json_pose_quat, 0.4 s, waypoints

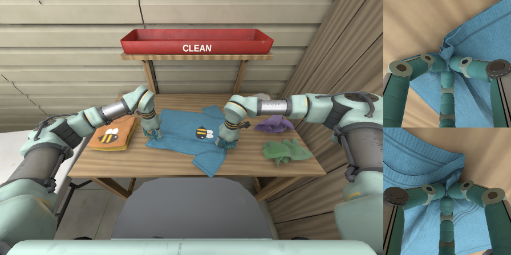R 457 -162 12, 0 0 -100, -99 17 0, 4, tips 0 -11 143, 9 4 143, -8 4 142. L 516 186 12, 1 0 -100, 99 -17 1, 5, tips 0 12 143, 8 -5 142, -9 -5 142. Base. Head 0 48. Camera 103 0 540, 67 0 -75, 0 -100 0
{"right": {"position": [0.457, -0.162, 0.012], "rotation": [0.002, -0.645, 0.764, -0.001], "gripper": 0.004, "thumb": [0.000, -0.011, 0.143], "index": [0.009, 0.004, 0.143], "middle": [-0.008, 0.004, 0.142]}, "left": {"position": [0.516, 0.186, 0.012], "rotation": [0.003, 0.765, 0.644, 0.002], "gripper": 0.005, "thumb": [0.000, 0.012, 0.143], "index": [0.008, -0.005, 0.142], "middle": [-0.009, -0.005, 0.142]}, "base": [0.000, 0.000, 0.000], "head": [0.000, 0.838]}

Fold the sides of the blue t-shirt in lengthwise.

{"right": {"position": [0.457, -0.163, 0.010], "rotation": [0.000, -0.645, 0.764, 0.000], "gripper": 0.025, "thumb": [0.000, -0.021, 0.146], "index": [0.017, 0.010, 0.147], "middle": [-0.018, 0.010, 0.146]}, "left": {"position": [0.516, 0.187, 0.008], "rotation": [0.000, 0.765, 0.644, 0.001], "gripper": 0.024, "thumb": [0.000, 0.020, 0.147], "index": [0.018, -0.010, 0.147], "middle": [-0.018, -0.010, 0.147]}}
